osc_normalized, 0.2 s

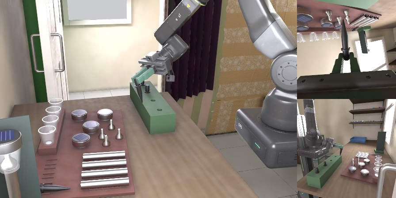R 518 -167 179, 72 62 -31, -62 78 12, 15. Camera 629 818 527, -14 -91 -39, -99 14 1

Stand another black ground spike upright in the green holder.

[-0.181, -0.186, 0.021, 0.029, -0.193, 0.007, 1.00]
